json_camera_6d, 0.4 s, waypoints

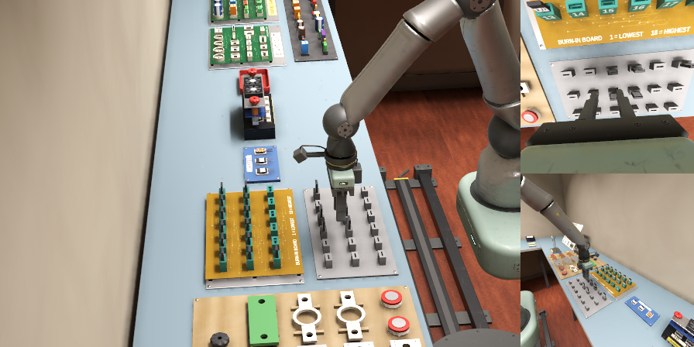R 176 81 1921, 4 85 53, -4 -53 85, 34. Base. Camera 1984, -4 -85 -53
{"arm": {"position": [0.176, 0.081, 1.921], "rotation": [-0.998, 0.054, -0.019, -0.045, -0.530, 0.847], "gripper": 0.034}, "base": [0.000, 0.000, 0.000]}

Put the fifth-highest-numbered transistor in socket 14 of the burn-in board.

{"arm": {"position": [0.199, 0.093, 1.946], "rotation": [-0.998, 0.058, -0.017, -0.045, -0.533, 0.845], "gripper": 0.034}, "base": [0.000, 0.000, 0.000]}
